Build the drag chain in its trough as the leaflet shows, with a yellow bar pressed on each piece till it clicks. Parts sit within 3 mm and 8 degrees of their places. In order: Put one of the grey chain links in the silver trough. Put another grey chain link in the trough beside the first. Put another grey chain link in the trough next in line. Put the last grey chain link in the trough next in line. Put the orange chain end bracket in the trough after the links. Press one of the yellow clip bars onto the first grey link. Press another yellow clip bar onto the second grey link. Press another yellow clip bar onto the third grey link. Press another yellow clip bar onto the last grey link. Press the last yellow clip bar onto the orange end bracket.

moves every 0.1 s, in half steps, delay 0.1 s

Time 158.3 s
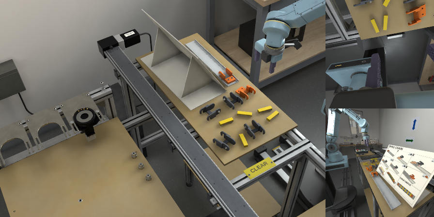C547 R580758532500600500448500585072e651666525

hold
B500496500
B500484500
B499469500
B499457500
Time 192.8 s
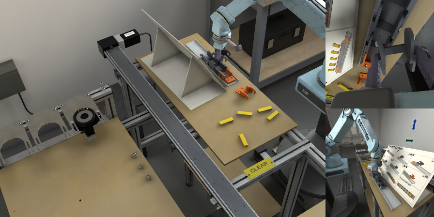C547 R536800611495600497556505583050e586695575

R427506589498558500500
R432508576498550500500
R443514561498540500500
R463516540498526500500
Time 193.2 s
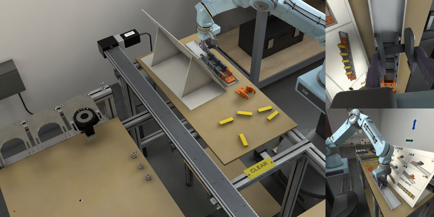C547 R523802626494600497581507558050e578706580

R483518518498512500500
R495510505
hold
R500500500
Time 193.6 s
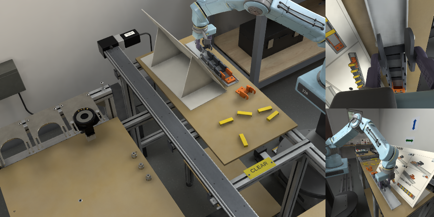C547 R519805630494600496586507551050e574714584

hold
R500502498
R498504498
R495508497502500502500
R495510497
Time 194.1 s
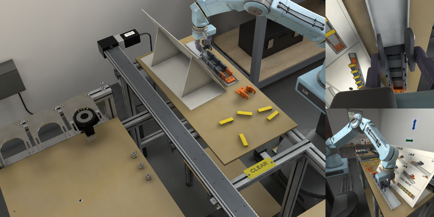C547 R519806630493600497586507551050e574714584

R497510496502500498500
R498514498501500496500
R498516498503500493500
R500520500505500493500
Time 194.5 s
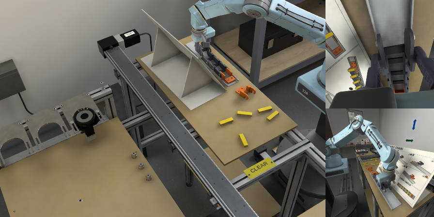C547 R518809630496600498586504551050e572717583

R502524502505500495500
R500524502
R500520500500500498500
R500514500500500498500
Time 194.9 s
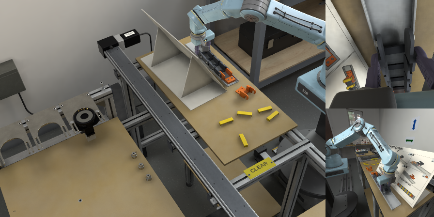C547 R518813630499600501586501551050e570720582

hold
hold
R500502500500500500510
hold
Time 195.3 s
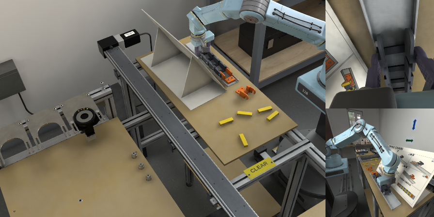C547 R518814630500600501586500551050e570721583

hold
hold
R498490498
R495476497
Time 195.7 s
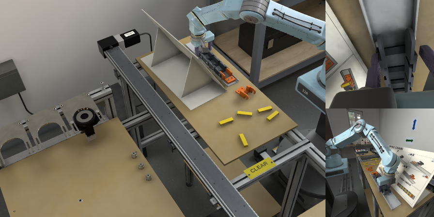C547 R518814630500600501586500551060e570721583

R497464495
R502458491
R516460470500498500500
R535468442500494500500
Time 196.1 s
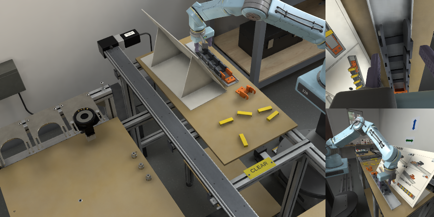C547 R518806628499600501586500551060e571717581

R551482414500492500500
R562492397500490500500e537440425
R567498388500490498500
R568500388500490498500
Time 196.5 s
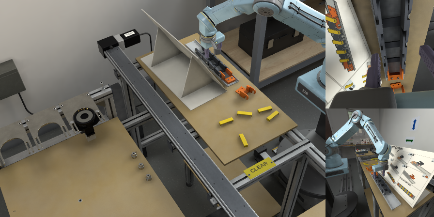C547 R532803605499600501582500557060e581701564

R568500388500490500500
R568498388500490500500
R567500388500490498500
R567502390500490498500
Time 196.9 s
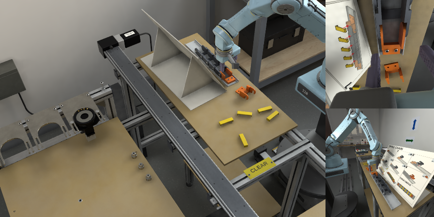C547 R548803581499600500578500563060e592691550

R563506399500490498500
R553512411500492498500
R539518435500494500500
R521522465
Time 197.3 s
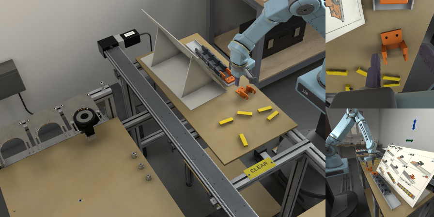C547 R559805562499600501573500568060e600687541

R508520488
hold
hold
R500498500
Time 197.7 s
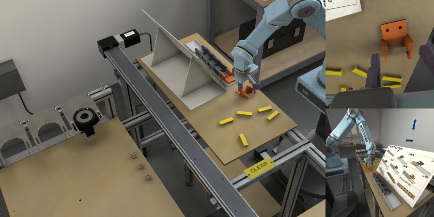C547 R560808561499600501573500568060e599688540

R500500500
R500510500
R502526502498500498500
R502532502
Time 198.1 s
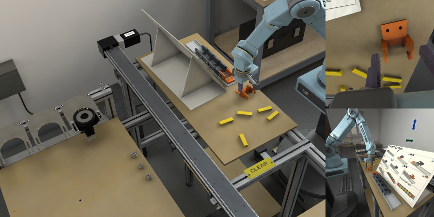C547 R561810561500600500573500568060e597689541

R503530504
R503520504500500500460
R503508504500500500460
R502502502500500500460
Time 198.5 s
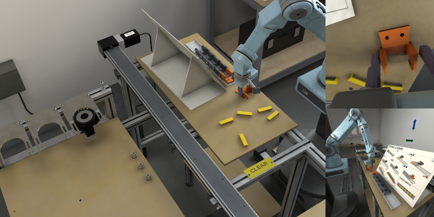C547 R561815561500600500573500568053e594692543

R502500502500500500460
R502500500500500500490
R500500500500500500490
R500500500500500500490
hold
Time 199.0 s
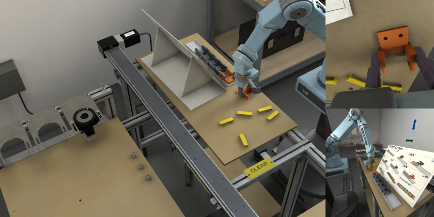C547 R561815561500600499573500568050e594691543

hold
hold
R500486500
R498468500e523484485
R497450507
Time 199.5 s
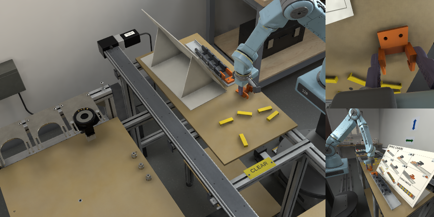C547 R561813562500600499573500568050e595691543

R491444516
R474450542500502500500
R457466568498506502500
R444482593498508502500
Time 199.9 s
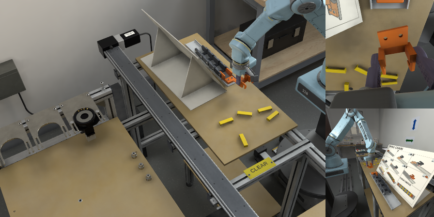C547 R556801570499600499575501567050e599686545

R439492607498508502500
R435500608498508502500
R433500612498510502500
R435500610498510502500
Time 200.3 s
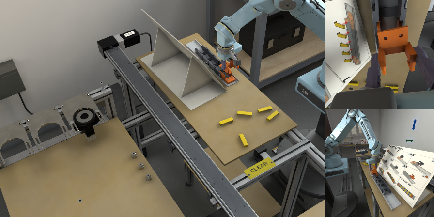C547 R543800591498600498578503562050e592691556

R435500612499508504500
R435500610499508504500
R435500610498510502500
R435502608498508502500
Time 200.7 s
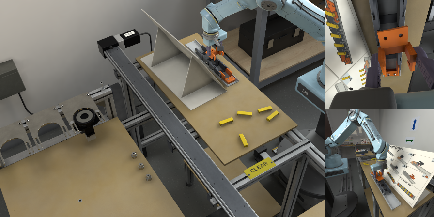C547 R529800614496600497582505557050e582700571

R437504607499508504500e464568573
R445508591499508504500
R454514575498506502500
R471518549
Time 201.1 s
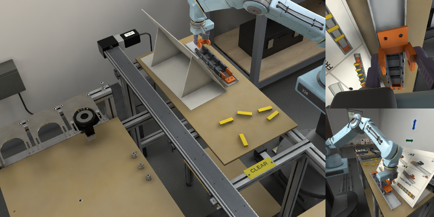C547 R516801636495600496585507552050e574715587

R486520521500502502500
R495512503
R498504502
hold
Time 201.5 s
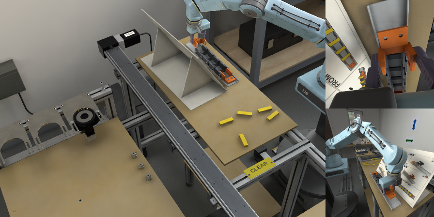C547 R513805641494600496586507551050e572722593

hold
R498504498500502500500
R498508498
R496510499
R496510499
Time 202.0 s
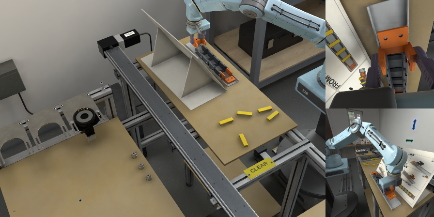C547 R513805641494600496586507550050e571723593

R498514498501500496500
R500518498505500493500
R500522500505500493500
R500524500503500495500
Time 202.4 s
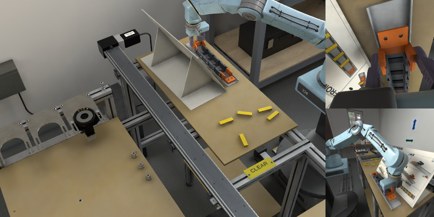C547 R512808640497600497586504550050e570726593

R498522500501500496500
R498520498502498498500
R500512500
hold
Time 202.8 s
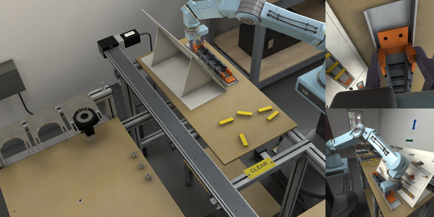C547 R512813641500600499586501551050e568730593

hold
R500502500500500500510
hold
hold
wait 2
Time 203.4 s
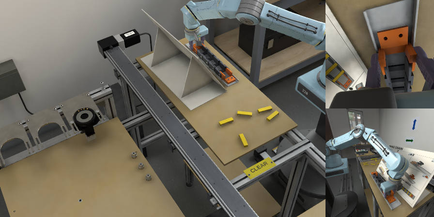C547 R512814640500600499586501551051e568730592

R500500500
hold
hold
R498490500
R495474497
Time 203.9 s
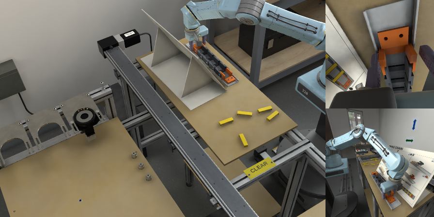C547 R512814640500600499586501551061e568730592

R496462493500502500500
R503458487
R522464467500506500500
R541472434500512500500
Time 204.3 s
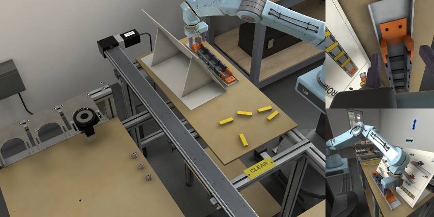C547 R512807639500600499587501550061e570725591

R558484404500516500503
R569494392500518498500e528430400
R574498384500520498500
R575498378500522498500
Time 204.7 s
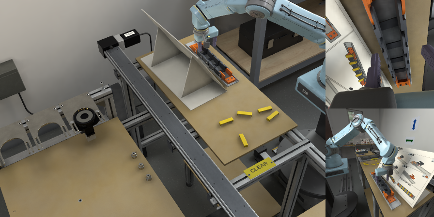C547 R526803618499600499592501538064e577707568

R573500379500522498500
R570500375502522500500
R564500374502522500503
R559500371500524498503
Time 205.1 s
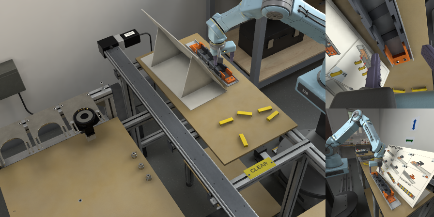C547 R539803595499600500597501525064e584698553

R549502373500526498500e553486403
R542500367500528498500e556494396
R532502369500528498500
R520504371500530500500
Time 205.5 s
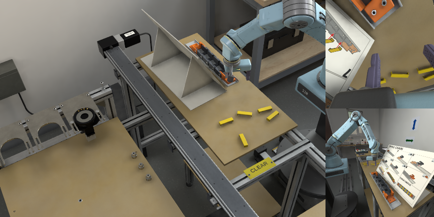C547 R551803566500600500600500505067e597694532

R510514379500528500500
R500526400500524500500
R494536434500516498500
R495538468500508500500
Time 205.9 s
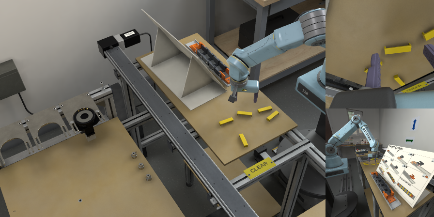C547 R554806541499600500599501484067e606698513

R498530490
R500514498
R500502500
hold
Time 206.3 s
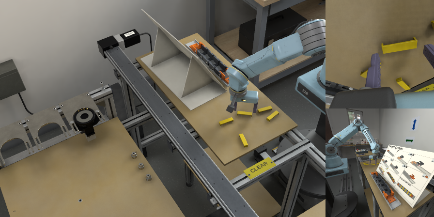C547 R553812537500600500598501480067e604703510

hold
R502514500
R502528500498500498500
R502530500
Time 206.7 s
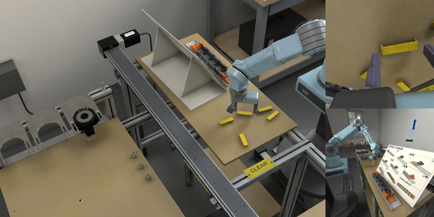C547 R554814536500600500598500481067e604704510

R502520502500500500460
R506512499500500500460
R506504499500500500460
R504502499500500500460
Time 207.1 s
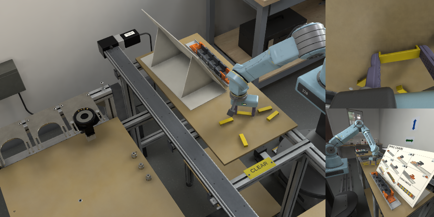C547 R555817536500600499598500480059e602706510

R500502500500500500490
R500502500500500500490
R500502500500500500490
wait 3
R500486500
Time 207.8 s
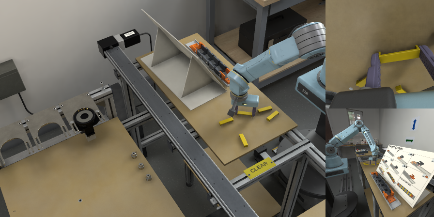C547 R555817536500600499598500481058e602706510

R500470502
R500452512500496500500
R499444527500490500500
R495450556500482502500
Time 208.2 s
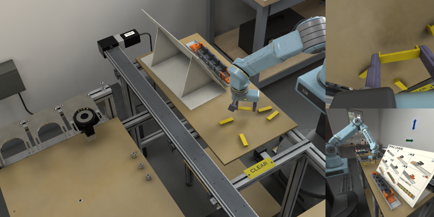C547 R555808539500600499599500484058e605699513

R493464585500474502500
R488480609498466502500
R482492620498460502500
R474498622498460502500
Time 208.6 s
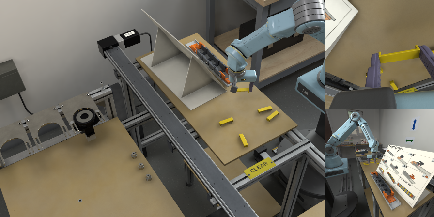C547 R553803558499600498600501505058e601693525

R466500620501458504500e452504592
R459502617501460504500e453514587
R453504608500462502500
R454508593500468502500
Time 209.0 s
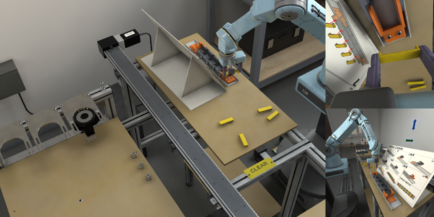C547 R544803584497600498594503535058e591694546

R462512571499474504500
R474518544500484502500
R488518521500492502500
R495512503
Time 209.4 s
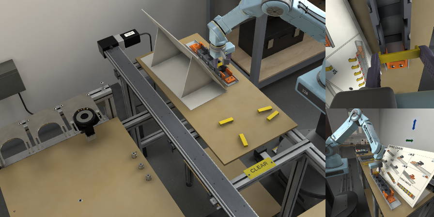C547 R537806597497600497586504550058e584698560

hold
R500500500
hold
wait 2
R498504498500502498500
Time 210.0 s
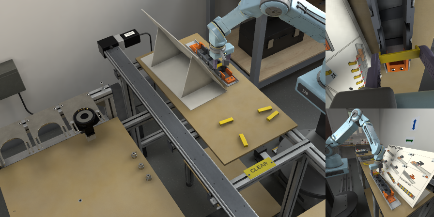C547 R537807597496600497586505551058e583699561

R498508498
R496510499500500498500
R498510498
R500512500503500495500
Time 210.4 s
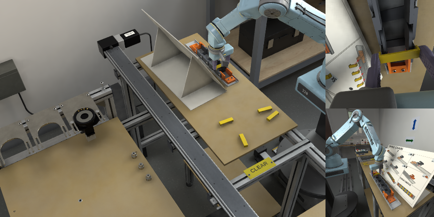C547 R536809597497600497586504551058e582701561

R502516500504500491500
R500518500
R500518500
R500520500
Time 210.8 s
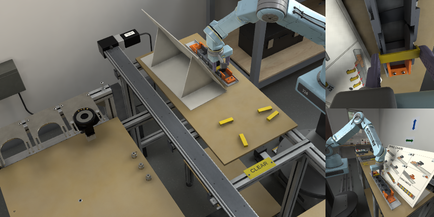C547 R536811597502600499586499550058e579704559

R500516500
R500506500
R500496500
R500494502
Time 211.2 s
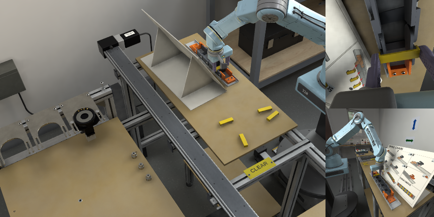C547 R536811597501600499586499551058e580704559

R500496502500500500500
hold
hold
R500502500
